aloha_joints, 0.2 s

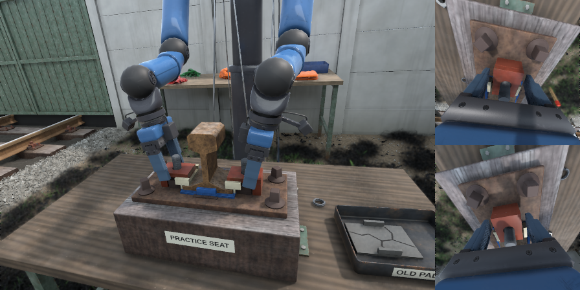R joints -9 25 64 12 -87 -82, 577 -92 190, 0 21 -98, -100 -1 0, 74. L joints -6 24 66 12 -89 -83, 575 117 190, 0 -20 -98, 100 1 0, 74. Torso joints 820. Base. Camera 1072 192 486, -87 -27 -40, -27 96 -7
[-0.107, 0.414, 1.154, 0.205, -1.547, -1.453, 0.79, -0.154, 0.433, 1.124, 0.209, -1.526, -1.431, 0.79, 0.820, 0.000, 0.000, 0.000]

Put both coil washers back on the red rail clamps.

[-0.107, 0.404, 1.190, 0.205, -1.568, -1.449, 0.79, -0.154, 0.429, 1.150, 0.209, -1.547, -1.427, 0.79, 0.820, 0.000, 0.000, 0.000]
